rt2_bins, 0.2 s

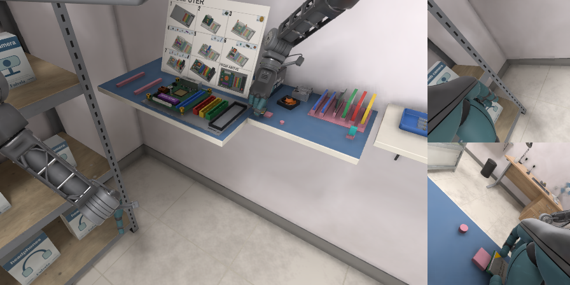R 373 -309 887, 3 8 -100, -95 31 0, 19, tips 17 22 107, 17 69 108, 6 44 68, -10 40 61. L 75 111 632, -1 0 -100, -88 -48 1, 96, tips 15 12 123, 21 -106 124, 4 -106 125, -13 -107 122. Camera -371 -267 1364, 76 11 -64, 15 -99 0

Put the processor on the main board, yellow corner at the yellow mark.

0 128 128 135 128 128 128 243 128 128 128 128 128 128 128 128 126 128 128 127 128 128 128 128 128 128 0 128 128 128 128 128 128 128 128 128 128 128 128
